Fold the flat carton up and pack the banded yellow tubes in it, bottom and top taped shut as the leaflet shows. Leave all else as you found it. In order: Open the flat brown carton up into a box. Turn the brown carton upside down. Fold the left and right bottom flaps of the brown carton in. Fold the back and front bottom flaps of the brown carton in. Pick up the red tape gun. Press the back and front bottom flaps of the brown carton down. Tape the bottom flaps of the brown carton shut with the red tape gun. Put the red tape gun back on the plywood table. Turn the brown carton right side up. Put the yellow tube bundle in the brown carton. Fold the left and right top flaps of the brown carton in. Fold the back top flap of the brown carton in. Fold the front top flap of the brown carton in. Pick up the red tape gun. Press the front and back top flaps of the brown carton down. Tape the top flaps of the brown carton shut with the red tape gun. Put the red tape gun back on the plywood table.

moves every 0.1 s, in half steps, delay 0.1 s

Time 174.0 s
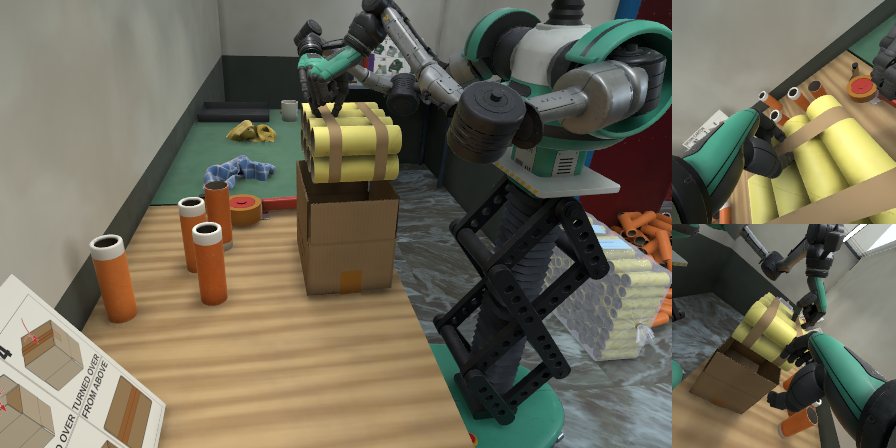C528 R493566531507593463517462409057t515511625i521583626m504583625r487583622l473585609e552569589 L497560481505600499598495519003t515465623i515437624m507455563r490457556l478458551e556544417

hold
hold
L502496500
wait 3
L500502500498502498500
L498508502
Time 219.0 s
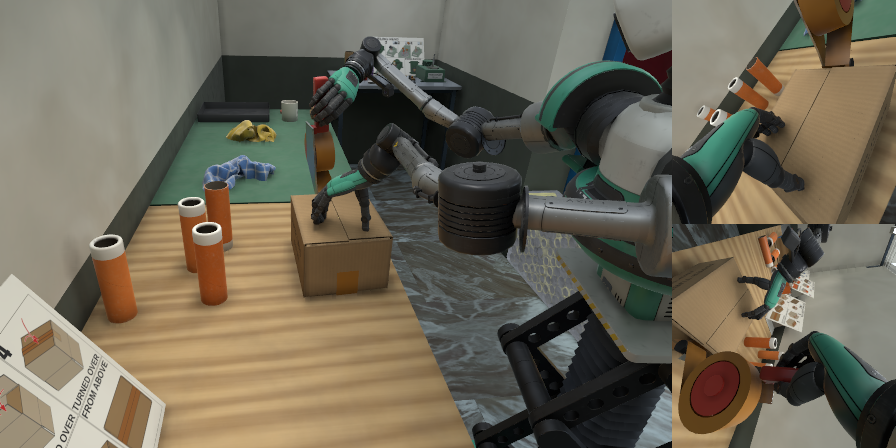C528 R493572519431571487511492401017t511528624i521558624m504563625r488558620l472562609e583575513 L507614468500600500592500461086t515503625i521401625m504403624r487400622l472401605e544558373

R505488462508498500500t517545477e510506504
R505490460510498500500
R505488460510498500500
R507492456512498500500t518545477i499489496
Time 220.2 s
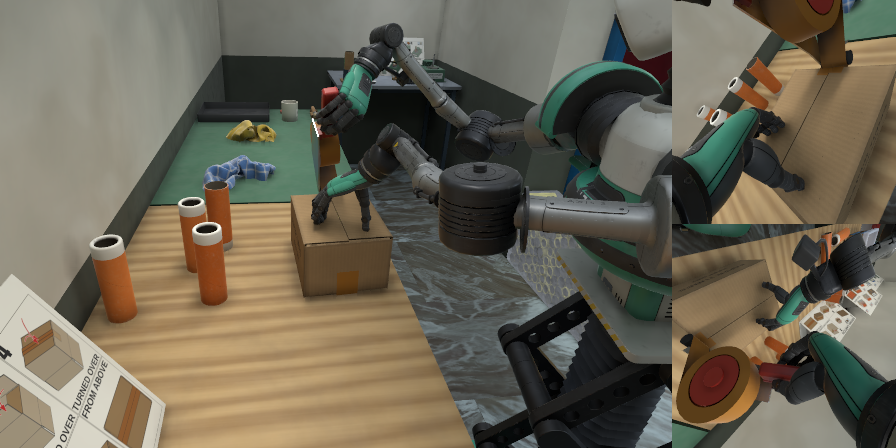C528 R497569495426564519515544411017t516530624i521560625m504564625r488557620l471561609e589578515 L507614468500600500592500461086t515503625i521401625m504403624r487400622l472401605e544559373

R517512448520494502500
R517512448516496502500t513542477i499484494
R515512452510498502500
R511512460504500500500t511540478i499482493m500491497r501492495l501499500
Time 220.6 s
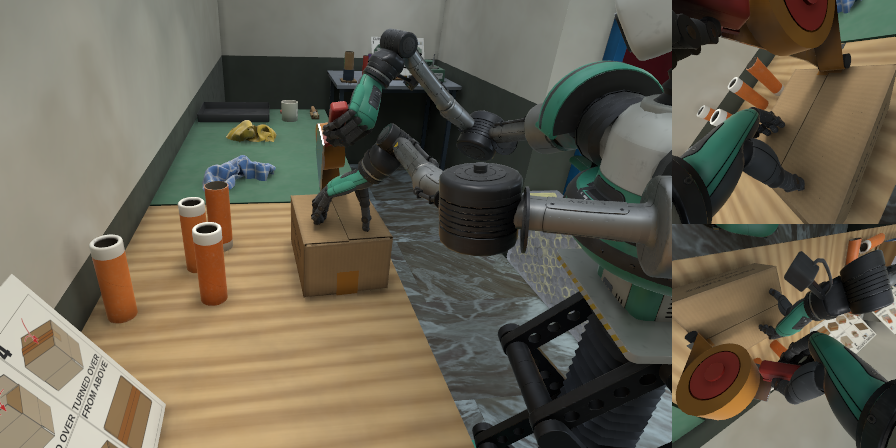C528 R501571484423558528517560422017t518532624i521562625m504564625r488557620l471561609e589577515 L507614468500600500592500461086t515503625i521401625m504402624r487400622l472401605e544559373

R505510472500500498500
R502508486t509539479i499480492
R498506496496500498500
R498506500
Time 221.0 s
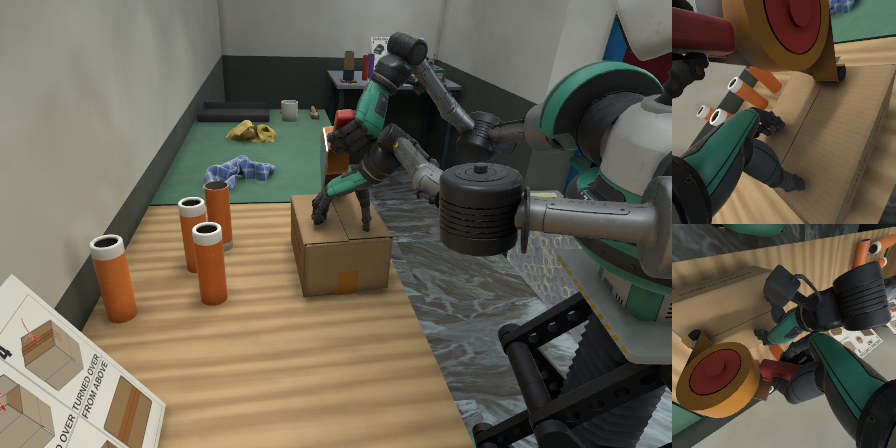C528 R503572478422555530516564425016t519532624i522563625m503564625r488557620l472560609e588578514 L507614467500600500592500461086t515503625i521401625m504402624r487400622l472401605e544559373

hold
L502510498
R496504500494500500500 L504498486t500503500m500498501r500499500
R496504498t508539480l501499499 L507484472t500504500i500499500m500498501
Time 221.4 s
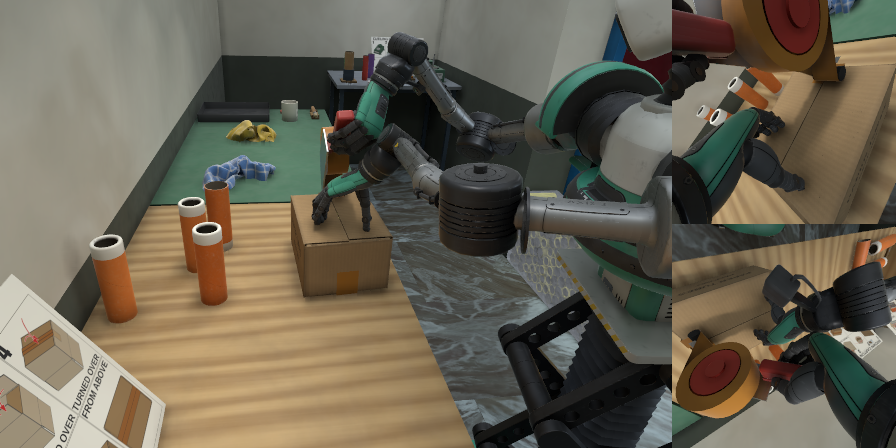C528 R503572478422555530516564425016t519532624i522562625m503564625r488557620l472560609e588578514 L507614467500600500592500461087t515503625i521401625m504401624r487400622l472401605e544559373

R498504496494500502500 L509460452t500503500i500498500r500499500l500498499
R498504492494500504500 L513440440502500502500m500499500
R500504490496502504500t508539480l501498499 L510434432506502508500e478472416
R500504488 L507436434512506516500e482472406
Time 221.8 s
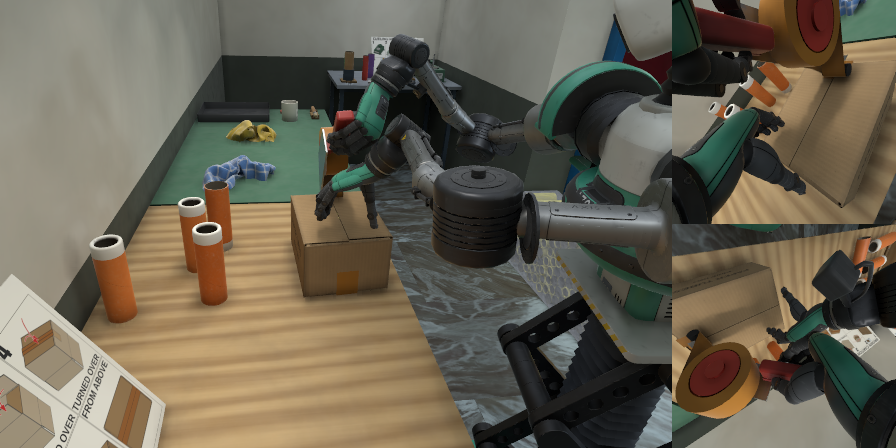C528 R502572477421553530514564424016t518532624i522562625m503564625r488557620l473560609e589579515 L510605457498600502592502461093t515507625i521399625m504399625r487399622l472400605e540556363

R500506486 L501436434518508522500
R502506484498500500500 L499438436523508523500
R502506484 L497436436527510525500
R502506484t507539480m501490496l500499500 L499438436527510527500
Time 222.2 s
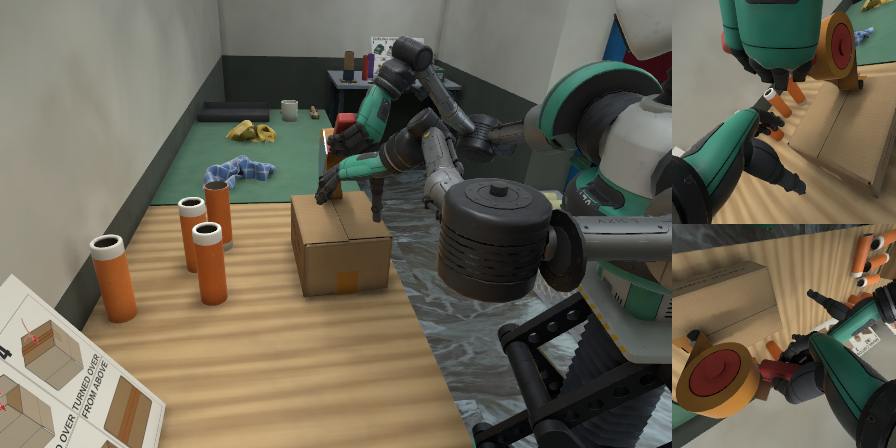C528 R503572474420552531513565425016t518532624i522562625m503564625r488557620l473560608e588579514 L509592444483597516588522458093t515507625i521399625m504399625r487399622l472399604e537552343

R504506484498500498500 L499438436525510527500e520496398
R504508480500500498500 L497436438523508525500t500498500i500502500m500502500r500501500l500501500e526492403
R505514470504500500500 L495424438516506518500t500494501i500504501e528482415
R509518460506498502500 L495414438508504508500t500499500i500502500m500502500l500502501e528472429
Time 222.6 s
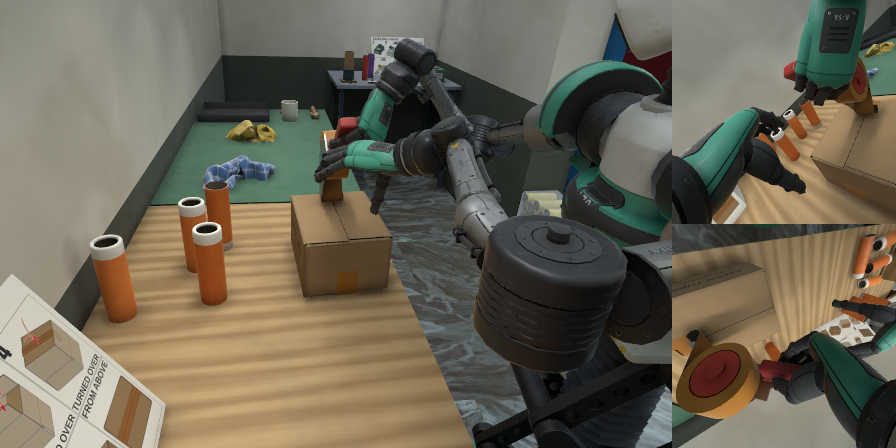C528 R503573470420551532513567427016t518532624i522562625m504564625r488557620l473560608e587579513 L508579432467588534579546458091t515506625i521400625m504400625r487400622l472401605e541551321

R511520450508498500500 L495406438t500496501i500503501m500502501r500503500e529458439
R513522446510498500500t507539480i498481493l501498500 L495406440500500500500t500483502i500509501m500505500r500505500l499500500e531454445
R513526440512500502500 L495420450t500498499i500503499m500504500r500503500e527460459
R515530436512500502500 L497438462500500500500m500504500r500504500l500502501e523470467
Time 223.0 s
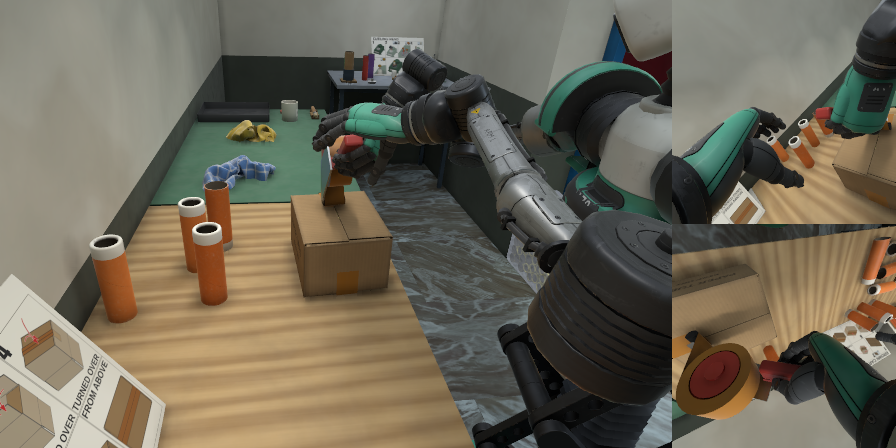C528 R506576460419546536512574434016t517532624i522562625m504564625r488557620l473560609e582581510 L507559419466586537577548459074t515495627i521407627m504404625r487404622l472404607e547544308

R516534428514498502500 L498466480t500506498i500499499
R518536424516498502500 Lt500496500i500504500m500503500r500504500l500501501
R518540422518498502500 L498500500t501478501i500513501m500507500
R518540422518498502500 Lt500497500i500503500m500504500r500503500l500502501
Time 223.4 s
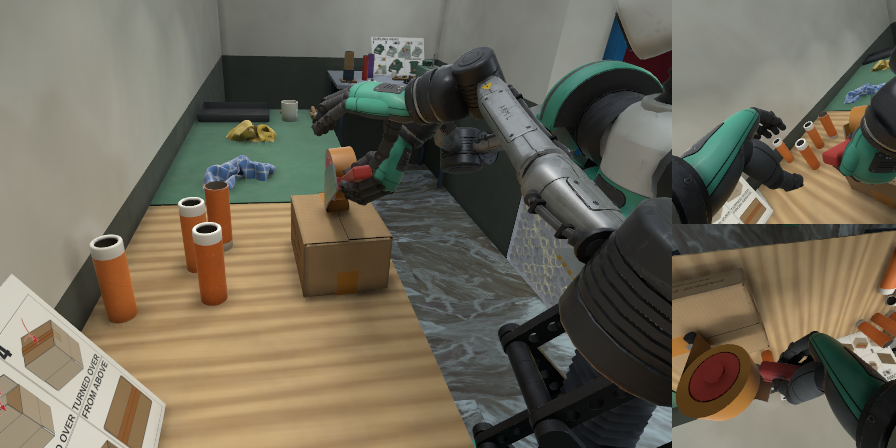C528 R509583445417537542510583446017t516531624i522561625m504564625r488557620l473560609e575583502 L506553415466586537577548459074t515497625i521409625m504407626r487407622l472407608e550540304

R516542422518498504500t507540480i498483493 Lt500493500i500504500m500503500
R516544424518498504500 L500500500t500507499i500497500l500502501
R516546426518500504500 L498500502t500505499r500502500
R516544428516500502500e463496443 L496502508t500504500i500499500m500501500r500503500l500502501
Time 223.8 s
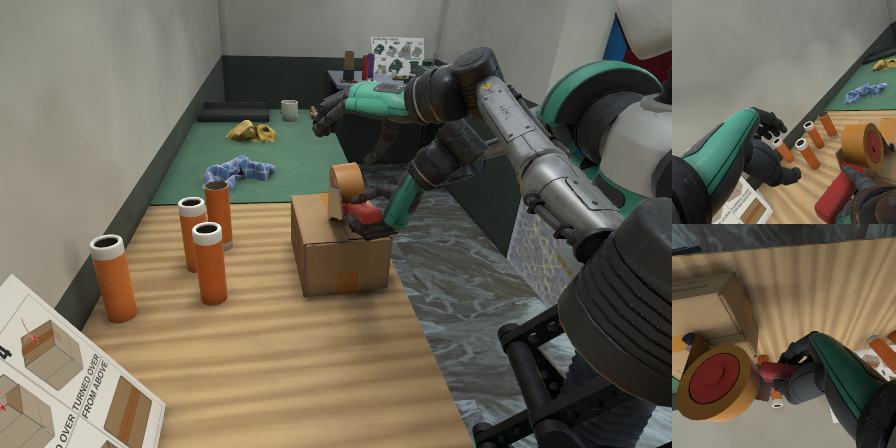C528 R512591430416526547508592462017t516531624i521561625m504564625r488557620l473560609e565586490 L506553415466586537577548459063t515491625i521413626m504412626r487410622l472409608e550540304

R515542438514498502500i499484494l502497499e459470457 L489504526t500501500
R511536450512498502500e457454467 L479506546t500499500m500502500
R509534458510498502500e463454467 L473506561t500497500m500501500l500501500
R509534460508500500500i498485494l501498499e469460461 L471506565t500487499i500505500m500503499r500501500l500502500
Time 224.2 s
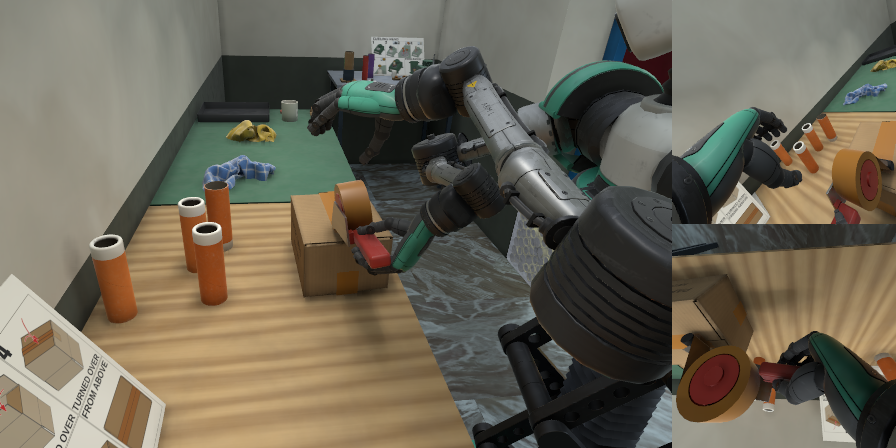C528 R515599417415516551505597477017t515531624i522561625m504564625r488557620l473561609e556580478 L503554422466587537577548459065t515493625i521413626m504413626r487412622l472410609e547540308

R509534460508500500500e473464455 L471506565t500498500i500500499m500501500l500501500
R509532460508498500500e477470453 L473506563t500491499i500506499m500504499r500501500
R509526466506498500500e485480460 L479506550t500506500i500499500m499500500
R505518476502500500500t510541479i500486495l501498500e491486472 L485504538
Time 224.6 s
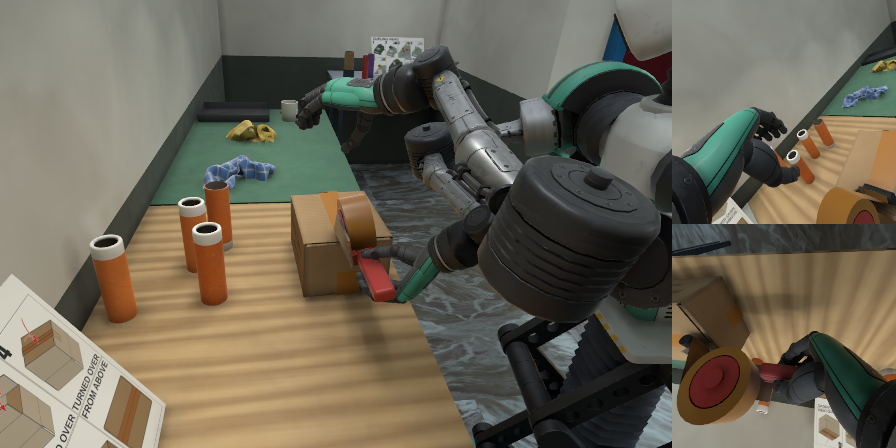C528 R517605409415508552503599488017t514530624i520560624m504564625r488558620l473561608e550572468 L498556435466587536577548458053t515485624i521417625m504416625r487413622l472412609e541540321

R504510488e496494490 L490502520
L496500508m500499500
hold
hold
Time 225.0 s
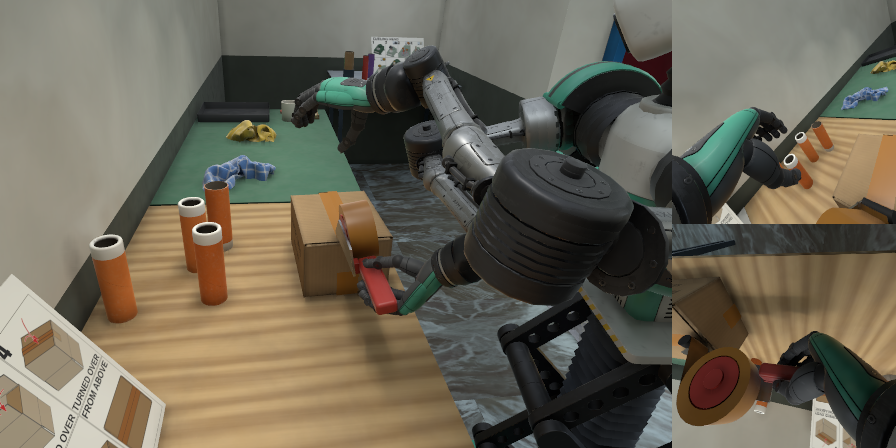C528 R517607407415506552502600491017t514530624i521560625m504564625r488558620l473562609e548570463 L496556439466587537577548458061t515491624i521415626m504415625r487413622l472412609e540540327

R500508500498500500500 L500510510498508494500
R502520500502500500500e500498494 L500522522494520486500r500501500l500501500
R502532500508498502500e498494486 L499534536488532478500
R502540502512498502500e498494478 L497542546485540472500m500501500
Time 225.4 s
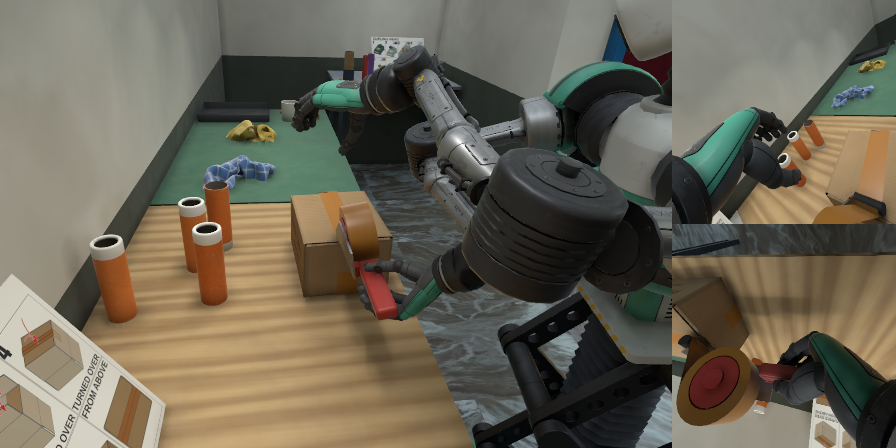C528 R518609407415503552501600496017t514530624i521560625m504564625r488558620l473562609e548570462 L496559442475590536576542450062t515491624i521415626m504414625r487414622l472412609e539540328

R502546502516500502500e497498472 L497546554485544468500
R502546502516500504500t511541479i499487495l500497499e499500470 L497546556485544468500
R504546502514500504500e501502468 L499546556485544468500
R504544502514498502500e503504470 L499548556485544470500t500499500r500501500
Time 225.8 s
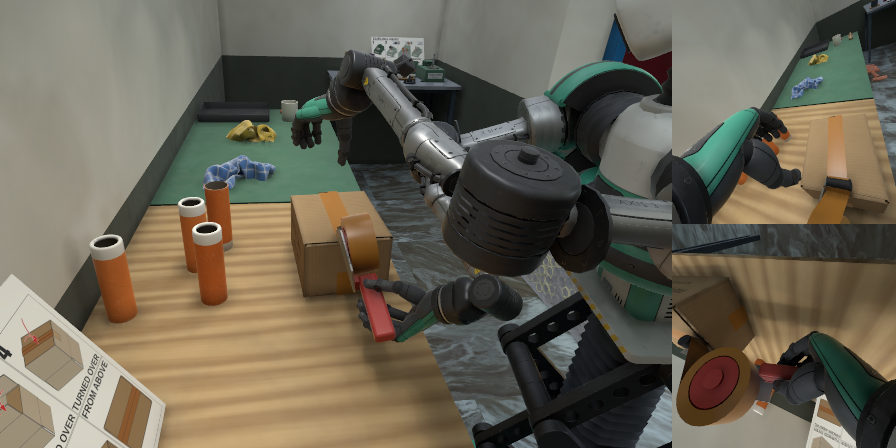C528 R518618407414491551497599513017t514530624i521560624m504564625r488558620l473561609e547569454 L497569452506596529563519425061t515491624i521415626m504415625r487414622l472413609e537542339

R504542502512498502500e503508472 L503554554487542472500i500501500
R502538500510500502500e505510474 L509562552489536476500e519516612
R502528500504500500500e504508484 L517574544494522486500e516508574
R502518500500500498500 L521582536498508496500l500501500e509516534
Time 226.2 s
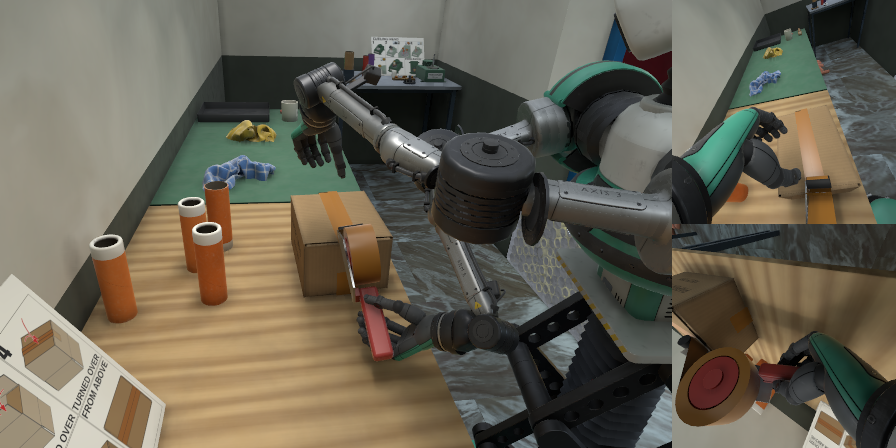C528 R519625407415481548493596527017t515530624i521560624m504563625r488558620l473561608e548571446 L500581463531594515541501409060t515491624i521416626m504415625r487415622l472413609e539547362

R502514500 L525592529m500501500
R500512498496500496500 L527592529
R500512500496500496500 L527588529
R502512500496500498500 L523580525
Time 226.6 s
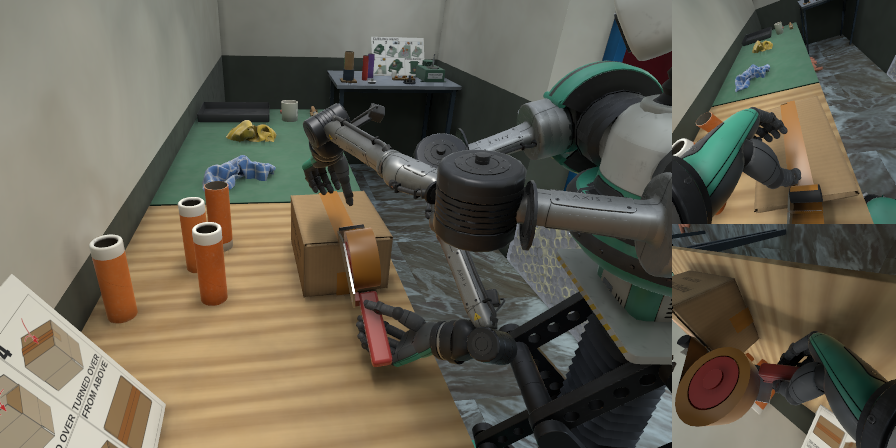C528 R519627407415478547493595531017t515530624i521560624m504563625r488557620l473561608e549572444 L505600469532594514540500408060t515491624i521416626m504416625r487415622l472414609e541553367

R502514500498500498500t512542479i499488496m500492497l499498500e502502496 L512564514
R502516498498500498500e502502492 L504550506t500501500i500499500m500499500r500499500l500499500
R502518494500500496500e504504490 L500538500
R504518492502500494500e506504486 L500532496m500498500l500498500
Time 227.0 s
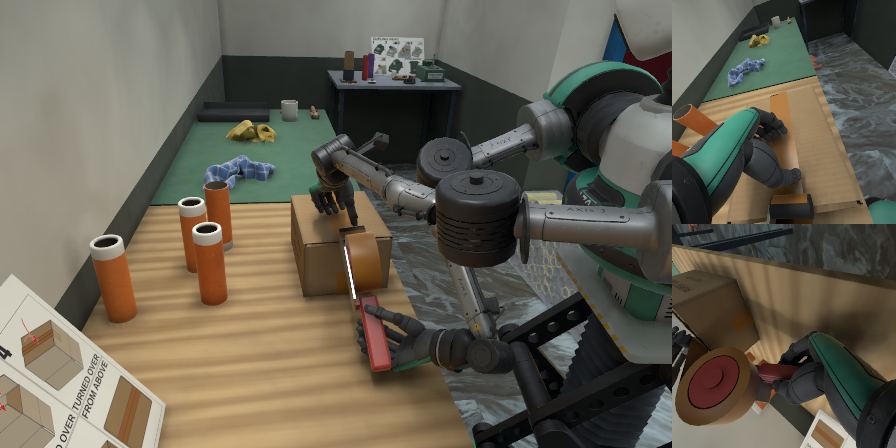C528 R519630407415475546492593536017t515530624i520560625m504563625r488557620l472561609e550573441 L508612472531594514540500408060t515491624i521415626m504416625r488415622l472413609e543560370

R506514488504500492500l500497500e506500478 L502528492t500501500i500499500r499498500
R508510484504500492500e503494474 L502528488
R506506484502500492500e504494478 L502526490
R502502486498500492500 L502526488m500501501r497500502
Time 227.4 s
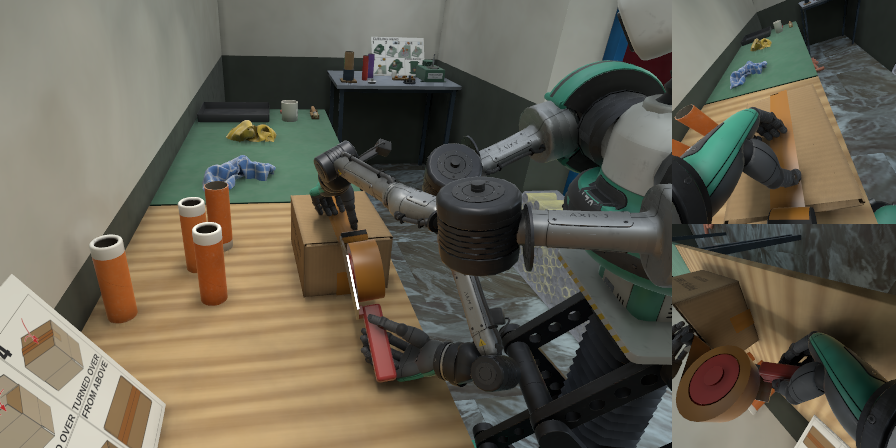C528 R521632404414474544495590543017t516531624i520561625m504564625r488558620l472560609e551574435 L508613471529594517540504409063t515491624i521414626m504412625r490412620l472411609e542562368

R500502490492500492500t509540479i500484494m501490496l501499500 Lm500503501
R498504492486502492500e496506514 Lr497502502
R498506494484502494500e496512520 L500524492t499502500m500505501r497503502
R494504502484502496500t507538481i499482493 Lm500506500r496504502
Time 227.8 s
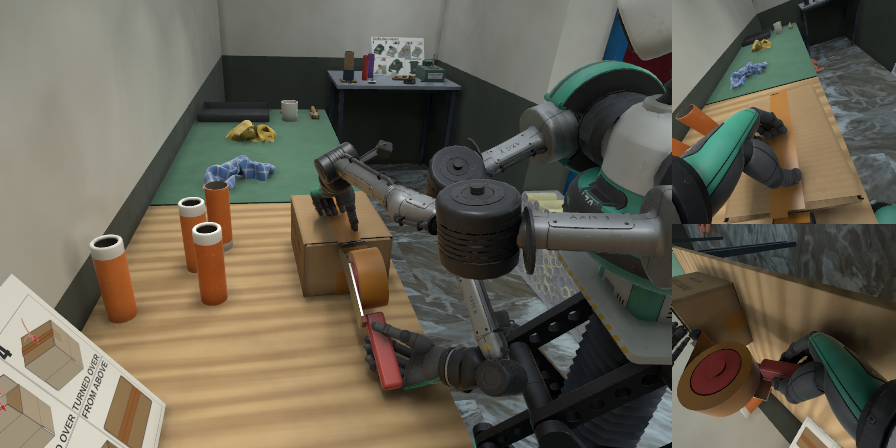C528 R522634400413480545499592540016t519533623i521564626m504564625r488557620l472560609e552574433 L508613470529594517540505409063t516491624i521414626m504411625r490410621l472411609e542562367

R492502506488502498500t505536482i499479492m500489495e497508524 Lr496505502
R490500508492502498500e498510522 L500526494t499502500m500506500r496507502
Rt503534483r501492495 Lm500504500
Lm500502500r495509502
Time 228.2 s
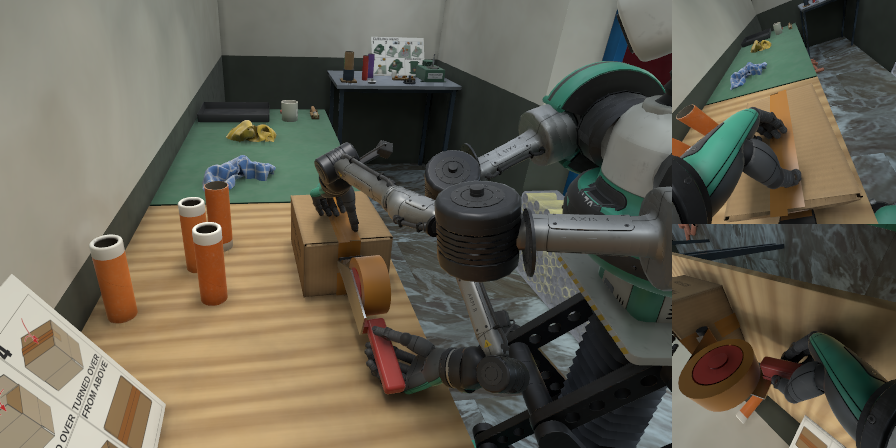C528 R522635399413484547501594534015t520535623i520565626m503565625r488557620l472559609e552577436 L508613470529594517540505408062t515492624i521414626m504416625r489409621l472411609e542562366

R490498512498500500500 Lr495510502
Lm500498500r495511501
Rt502534483l501500499 Lm500497500
R492496512 Lt500499500r495512501
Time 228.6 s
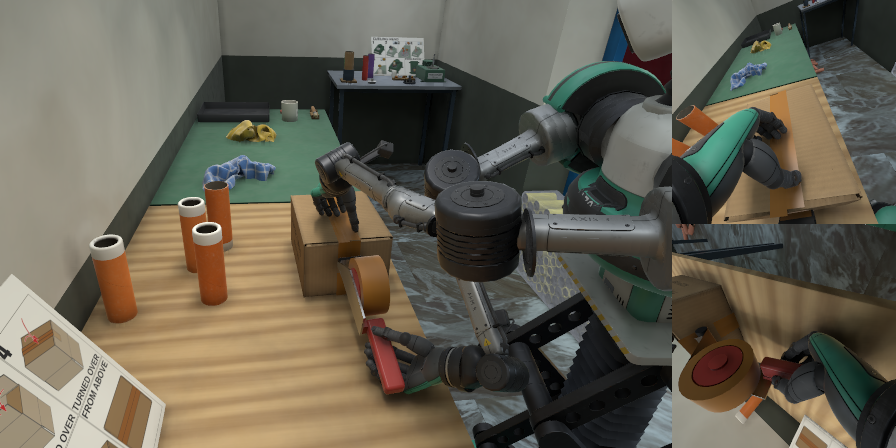C528 R522635399413485547501594533015t519534623i520565626m503565625r488557619l472559609e552577436 L508613470528594517540505408063t514493624i521414626m504417625r488410622l472411609e542562366

R492490510498500500500 Lr495513501
R492482510494500502500t501534483l501498500 Lt501498500
R492472508492500504500 Lm500499500r496514501
R492462506490500504500
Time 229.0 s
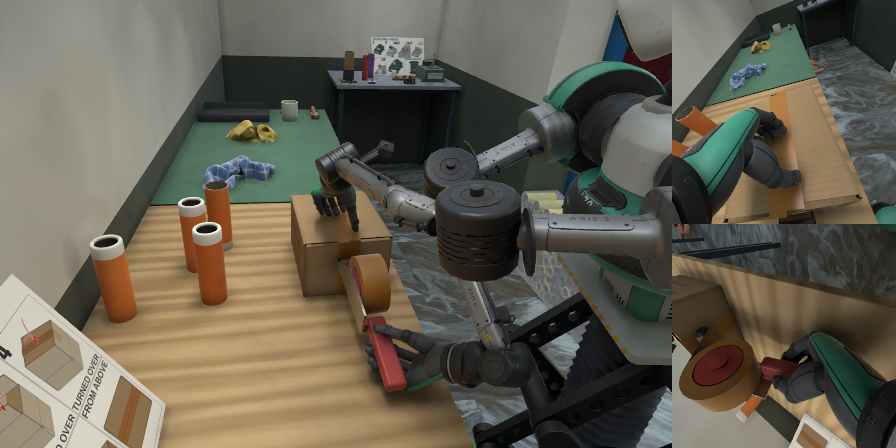C528 R522633399413485547500595530015t519535623i519565626m503565625r488557619l473559608e552576437 L509613470528594518539505408063t515492624i521414626m504415625r487410621l472411609e542562366

R492458504490500504500e486468512 Lr497514501
R494458504490500504500t500533484i501477492m502488495l501500500e486462508 L496526492t500501500i500499500
R494458504490500504500t500534483l499503501e486464512 L496520492r497514500
R494456504486500502500t497534483i500476491l499503501e486470522 L498510494t500503500i500497500m500497500r496512501l501499500
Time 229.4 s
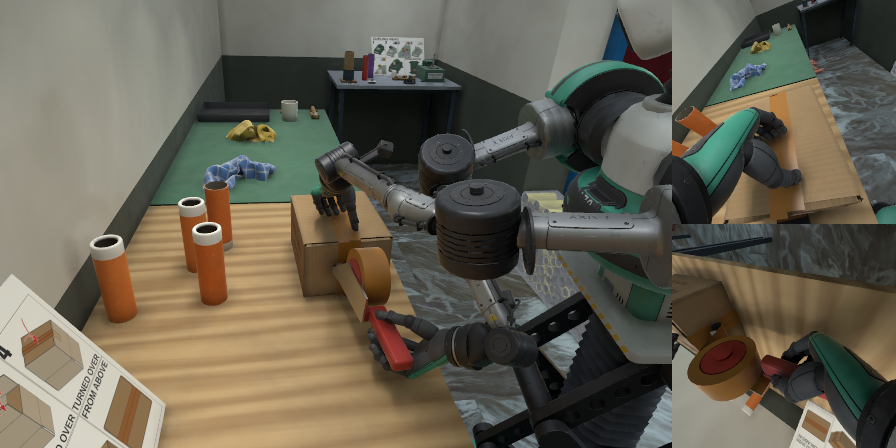C528 R522625399413487548498597522014t523535623i520566626m504563624r488552617l474558608e550571439 L508613471528594517539505408063t515492624i521414626m504414625r487412622l472411609e542562366

R494452504482500498500t492533483i499474490m500491497e487478536 L496488496i500498500
R496450504476500497500e489486548 L496462498t500503500i500498500m500497500r497509501l500498499
R496450506476500497500t489531483i501472489r500499499 L498440502t500503500i500498500m500498500r499501500l500497499
R498450508476500497500 L500432502498496500500i500498500m500498500r500494500
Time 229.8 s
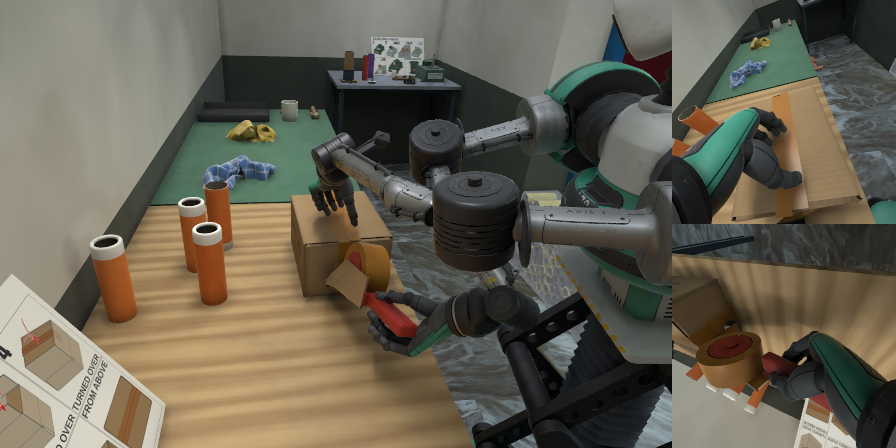C528 R521616400413497549500600506012t526537623i519567626m504561624r489550616l472560609e547566447 L507608470531594515540501408069t515495624i521411626m504411625r484422623l472411609e542560367

R500460508482500496500t487532483m501492496r500499500 L498436486502486508500i500498500r501492500e485454460
R498470504488500498500i498474490r500499499 L493442470506476516500r501492499e478446426
R496476502492500498500 L491446456510472520500r501493499e480440416
R494478500492500498500 L493448454510470520500r501495499e490438422
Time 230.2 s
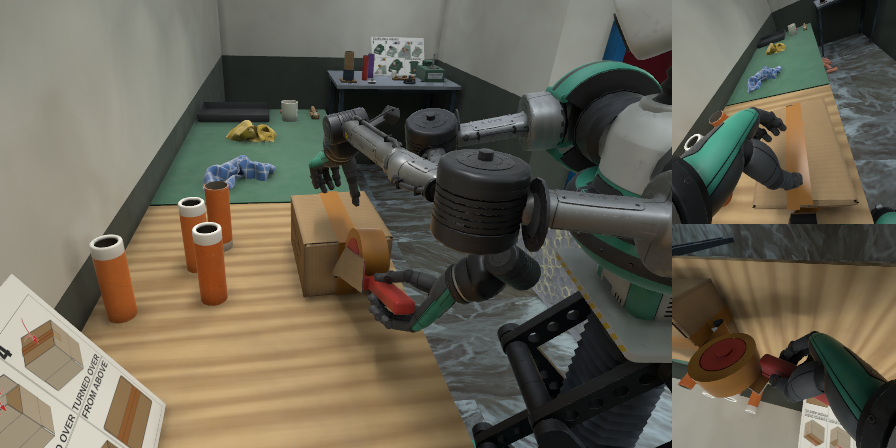C528 R521609401413506548502600492015t522534624i523565626m505562624r488553617l472560609e546563455 L506595467521596520550507414072t515497624i521409626m504410625r485412622l472408608e539550360

R496478502492500498500 L495444454510470520500r502497500
R498478504492500498500t490535481i497476491r500499500 L497446456510470520500r502499500
R498478506492500498500 L497448458510470520500
R496478504492500500500 L495448458510470520500
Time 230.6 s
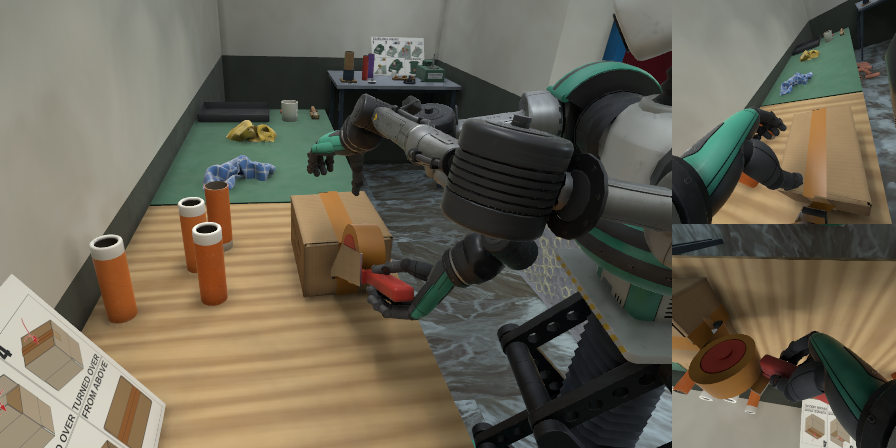C528 R520605401413511548504599484015t521534624i521566626m504563624r488553617l472560609e546561459 L504584458501595531565523428073t515497624i521409626m504410625r487409622l472407608e538537344

R496480504494502500500 L493448456510468522500
R496478502494500498500 L493448456510468522500
R496478502492500498500 L493448458510470520500
R496476504492500498500e498478518 L493448456510472520500
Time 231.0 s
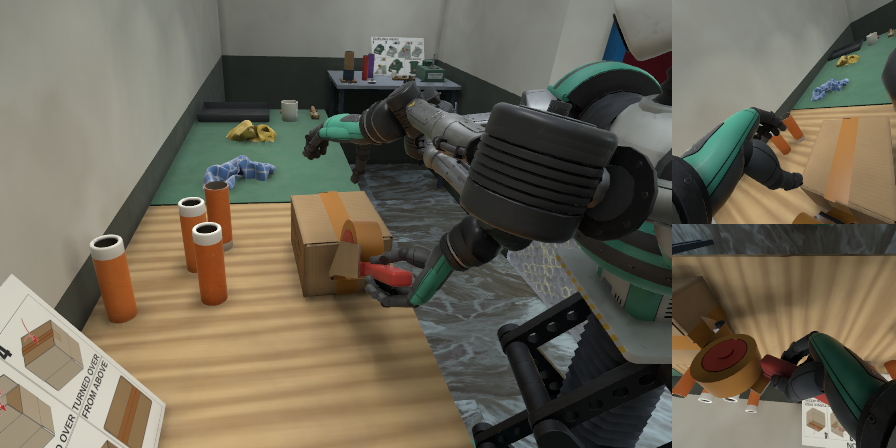C528 R519601402413516547505597478015t521535624i520566626m504563624r488553617l472560609e546560463 L502573449479591536575539446073t515497624i521409626m504410625r488409622l472407608e539532335

R494472504490500498500e498464518 L489454440508478516500
R490464504488500498500t490535481e499450524 L484460422504486510500
R490458502484500496500e503450526 L480466404e532486417
R488454504484502496500e505462534 L480470394500496500500e540490411
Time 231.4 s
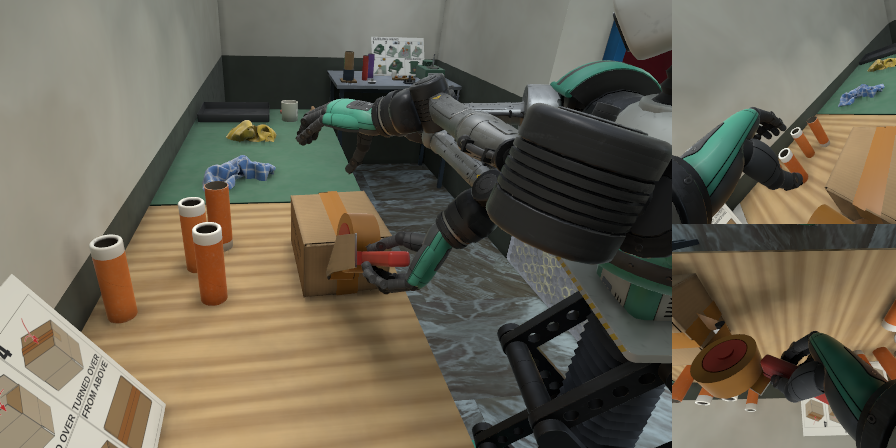C528 R517595403413522545507595468015t520535624i520566626m504563624r488554617l472560609e546553467 L498564436465586537577549459073t515497624i521409626m504409625r488409622l472407608e542530325

R488448506482500496500e509476538 L480474392498496496500e546492413
R488446512482500496500e511484542 L482484394496492490500e548496423
R488438518482500494500e513484546 L484498396496486480500e547496435
R489434524482500494500e515484548 L486510398493480472500e539498447
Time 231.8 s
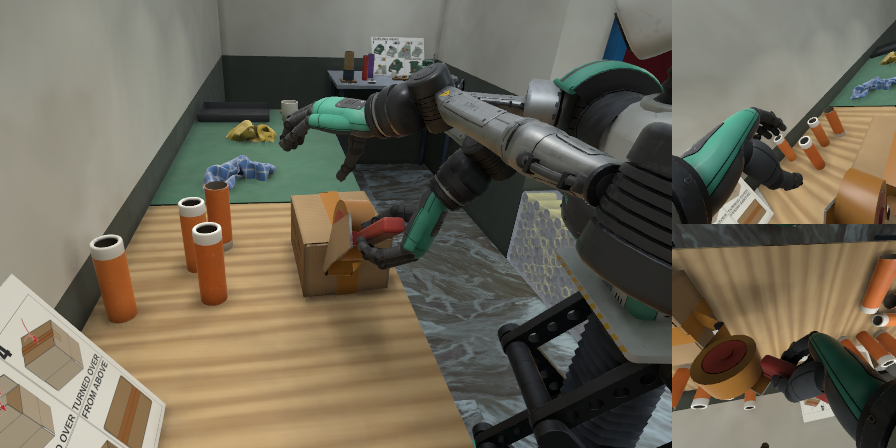C528 R515585405414531541510589455015t520535624i520566626m504563624r488554618l472560609e547548475 L494559413468588534581545462073t515497624i521409626m504409625r488409622l472407608e551528306

R489430526480500496500e519484550 L486514398491478470500e535498457
R489428526480502496500e521484548 L486516398489478470500e535498463
R491428526482502496500e519484542 L488518396491476468500
R489430526482500496500i500475490r501499500e519488538 L488516398491476470500t500501500i500499500m500499500r500499500l500499499
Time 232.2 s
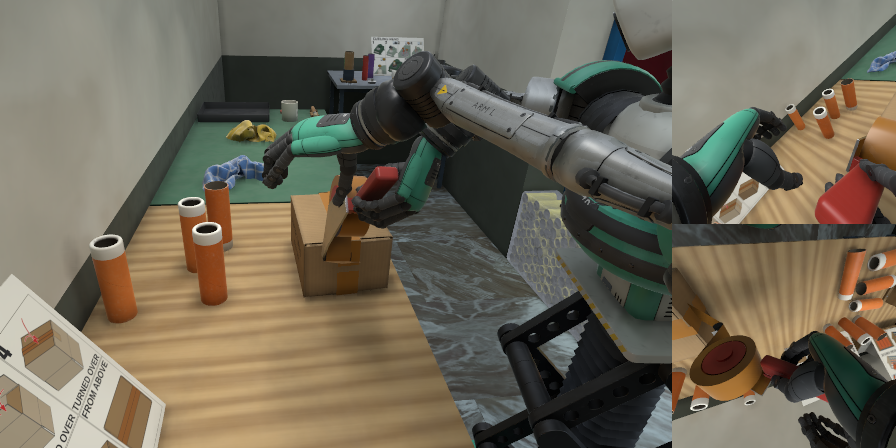C528 R512572410416540536513580441015t520535624i520566626m504563624r488554618l472560609e551545485 L491563392482595525593525473073t515497624i521409626m504409625r488409622l472407608e558528296

R489434530478500494500e525492547 L490518402489474474500
R489438538474500495500 L496522408488472478500t500503500i500497500m500497500r500497500l500497499
R487442548472500495500 L506522416486468484500t500503500i500497500m500497500r500497500l499495498
R487448556470500493500 L512526422482466490500t500503500m500497500
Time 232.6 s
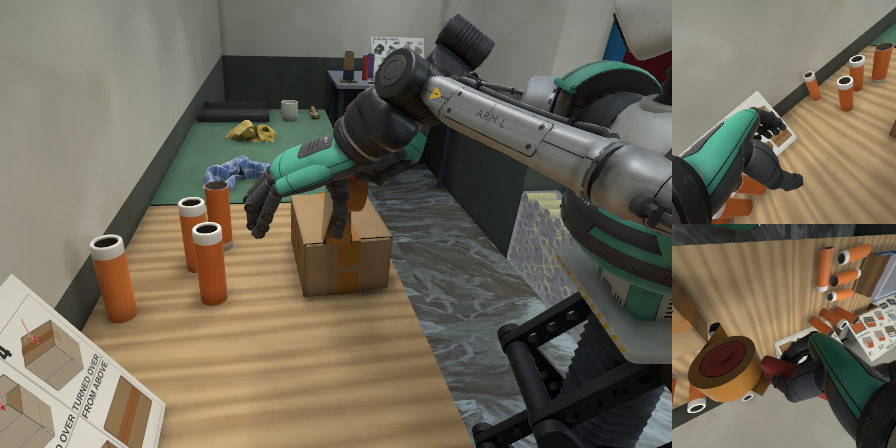C528 R510559416417550527517567428015t519534624i521565625m504564624r488555619l472560609e557543495 L490568371496598517599506491077t515499624i521407626m504407625r488407622l473408608e564529290

R487450560468502493500 L514528424482466492500t500504500i500496500m500496500r500496500l500495498
R489452558468502493500 L512528428482466492500i500497500r500497500l500496498
R491460546474500495500 L511524440484472494500t500503500i500497500m500496500r500496500l500496498
R493470532482500496500 L507516456488480496500m500498500r500498500l500498499e508494496
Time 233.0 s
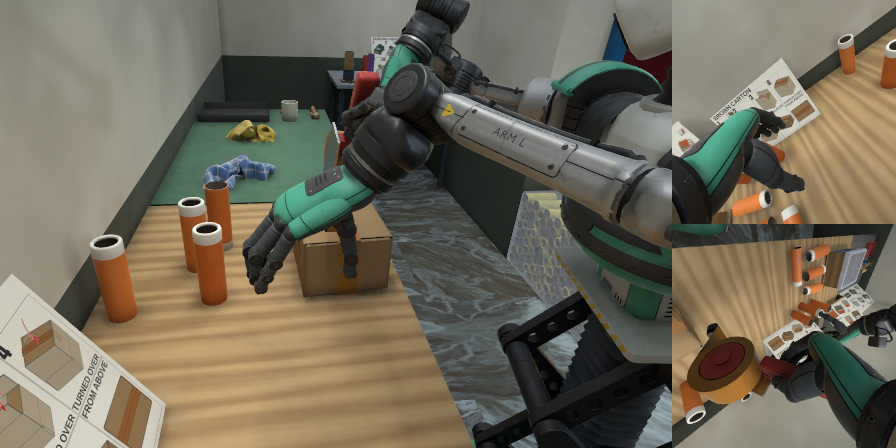C528 R508549428421559514519547414015t518534624i521565625m504564624r488556619l472560609e566546506 L493573355499600504599501515085t515503624i521403626m504403625r488403622l472403606e567531287

R496484516 L505508476494490498500e504494500
R500494506
Rt492536480i499477491
hold
R502496500500500500500
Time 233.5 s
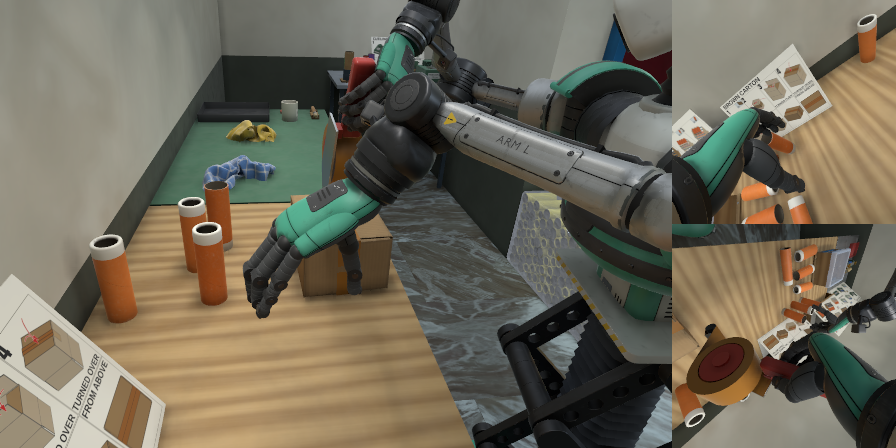C528 R507547431421561511520542411016t518534624i520565625m504564624r488556619l472560609e570547510 L494575351500600501598500521088t515505624i521402626m504402625r487401622l472401605e569530286

B500496501
B500490504
R502498502i501476491 L500498502 B500482506
B500474508
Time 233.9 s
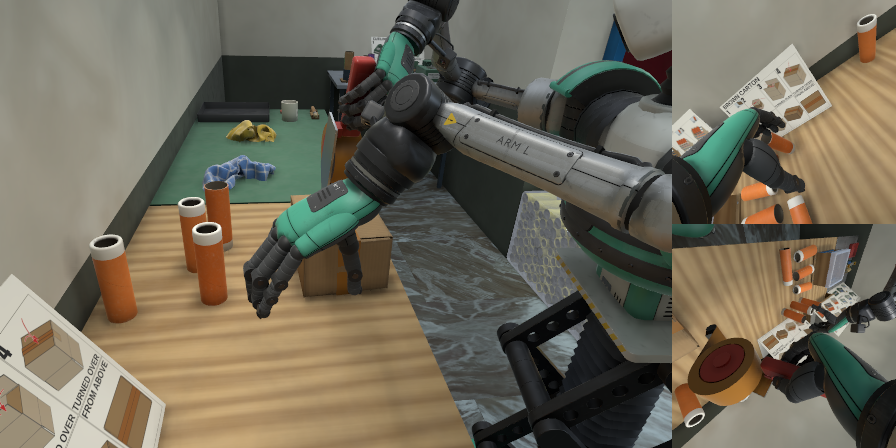C528 R507547431421561510520541411016t517534624i519565625m504564624r488556619l472560609e570547511 L494575351500600501598500522088t515505624i521402626m504402625r487401622l472401605e569530288

B500466511
L502498506498498500500 B500459514
B500454515
B501449517
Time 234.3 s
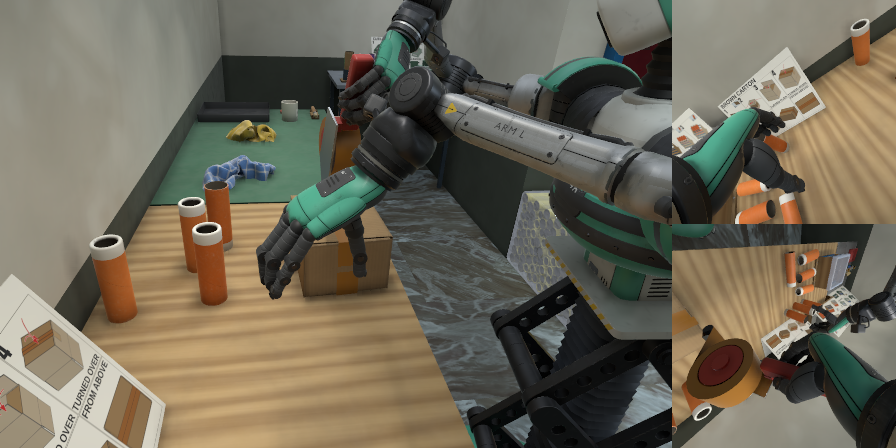C528 R507547442421561508523541412016t516534624i521564625m504564624r488556619l472560609e567547523 L496575361500600500597500525088t515505624i521402626m504402625r487401622l472401605e573530300

B501444518
B501440520
B501439520
B501437521
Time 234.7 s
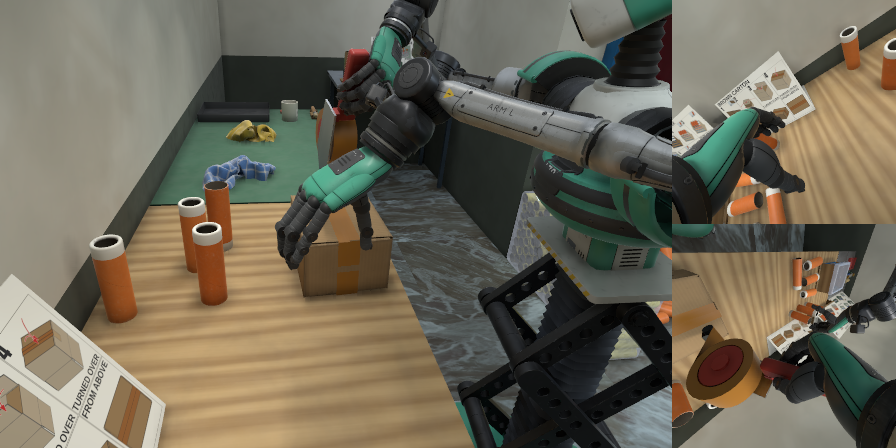C528 R505547458421561504528541413016t516533624i521564625m504564624r488556619l472560609e562547542 L499575377500600500595500530088t515505624i521402626m504402625r487401622l472401605e579530320

B500436521
B500437521
B501440520
B501442519
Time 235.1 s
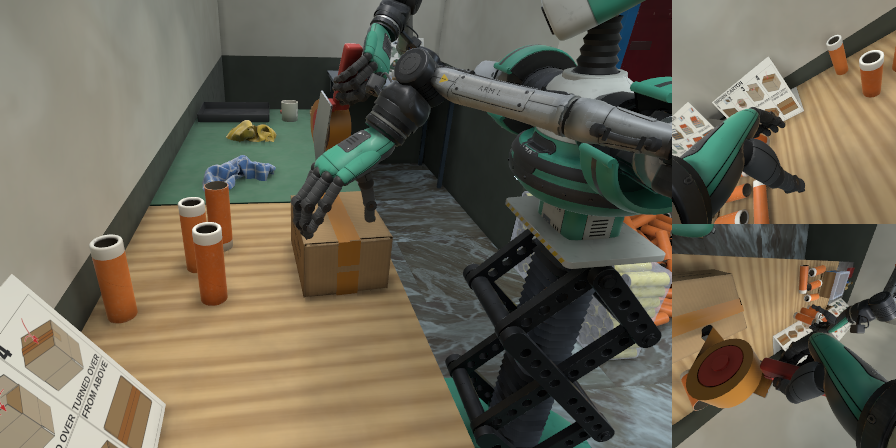C528 R503547478421561499533541415016t516533624i521564625m504564624r488556619l472560609e554547565 L502575396500600500593500536088t515505624i521402626m504402625r487401622l472401605e585530344

B501445518
B500450516
B500456514
B500462512
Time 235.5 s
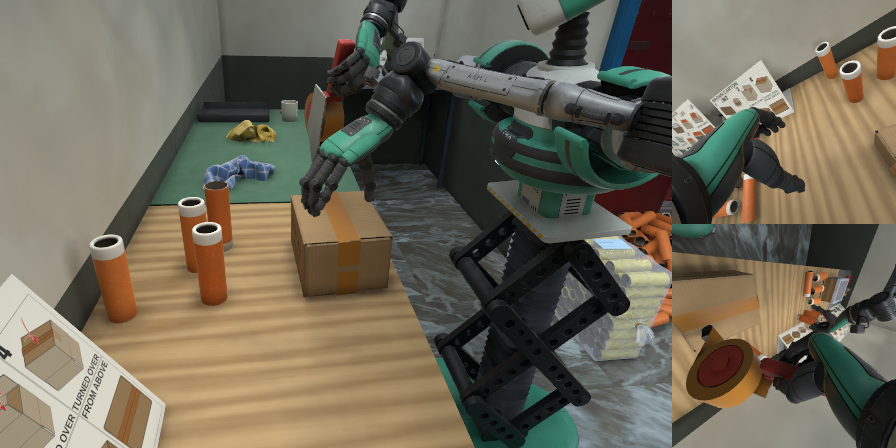C528 R500547494421561495537541417016t516533624i521564625m504564624r488556619l472560609e547547584 L503575413500600500591500541088t515505624i521402626m504402625r487401622l472401605e589530365

B500469511
B500476508
B500484505
B500492502
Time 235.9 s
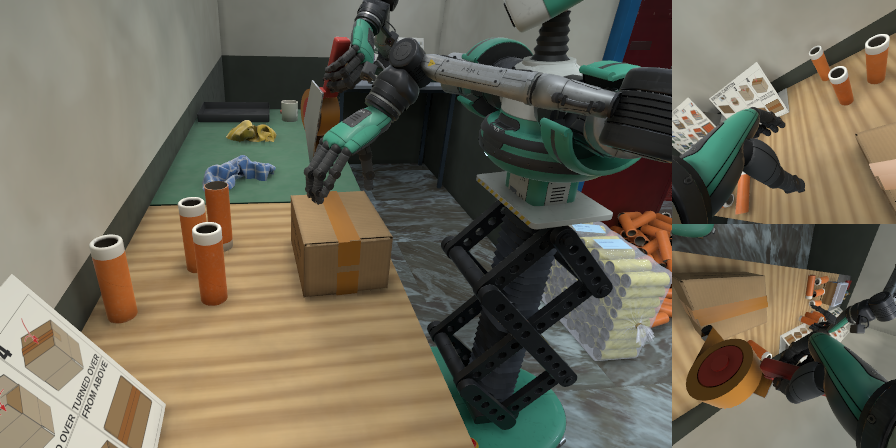C528 R498547504421561492540541418016t516533624i521564625m504564624r488556619l472560609e542547595 L504575423500600500590500544088t515505624i521402626m504402625r487401622l472401605e591530377

hold
hold
hold
hold
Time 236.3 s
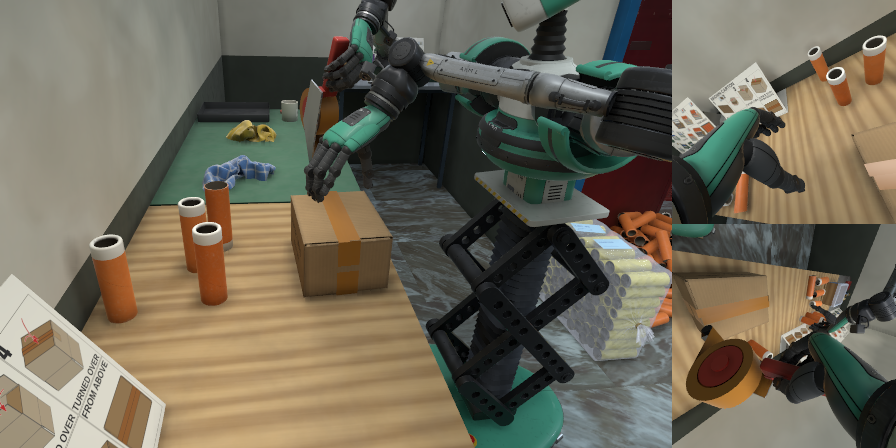C528 R498547505421561492540541418016t515533624i521564625m504564624r488557619l472560609e541547596 L504575424500600500590500544088t515505624i521402626m504402625r487401622l472401605e591530379

hold
R500496506496510496500
R498494508492522490500
R494494512488534482500
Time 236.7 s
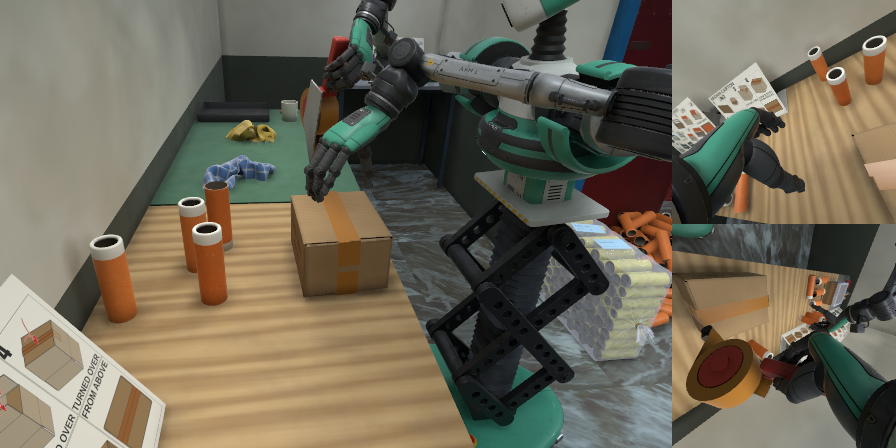C528 R498547506422562493539540417016t515533624i521564625m504564624r488557619l472560609e541547597 L504575424500600500590500544088t515505624i521402626m504402625r487401622l472401605e591530379

R492492516484542478500
R490492520481548474500
R490492522481550474500
R488492522481550474500i500479491r500497499
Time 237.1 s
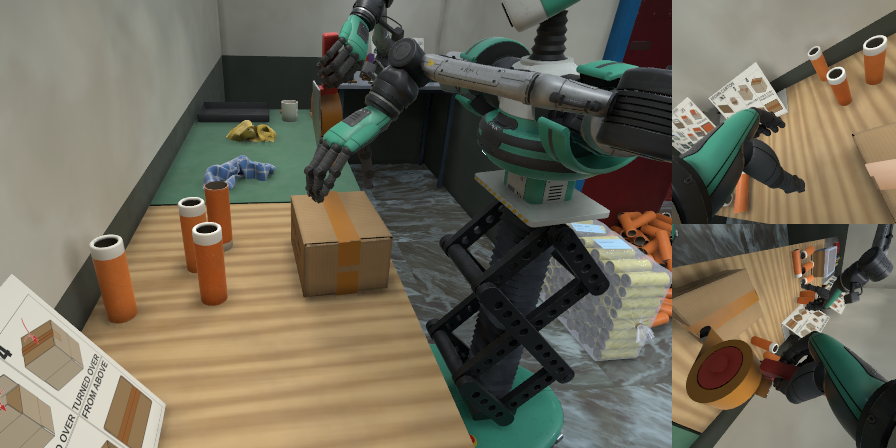C528 R496546509432573506518525405016t515533624i521564625m504564624r488557619l472560609e541546597 L504575424500600500590500544088t515505624i521402626m504402625r487401622l472401605e591530379

R488492522481548474500
R490492522481548474500i499480492
R488492522481548474500i497483494m500489497
R489492524481550474500
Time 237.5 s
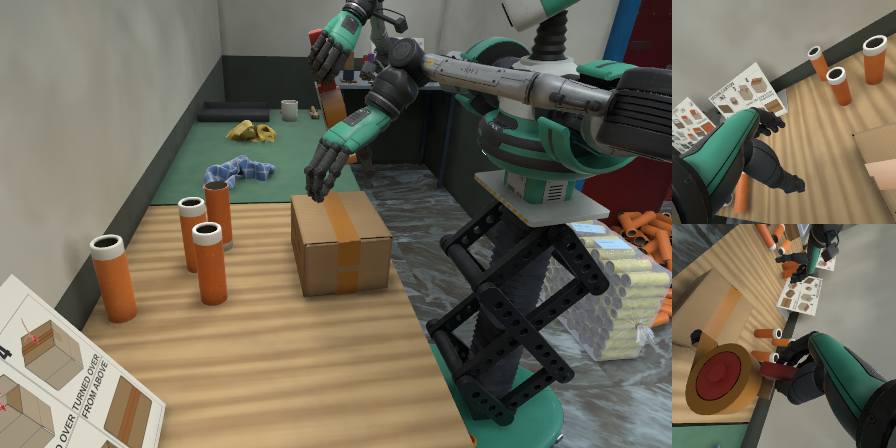C528 R494546514451586516486510402016t511532624i524561624m505564624r488557619l472560609e542546597 L504575424500600500590500544088t515505624i521402626m504402625r487401622l472401605e591530379

R487494524481550476500e504488504
R487496526481550476500t501538481i499482493m501488496r500496498
R485500528482550478500
R481510536484552484500t503538481
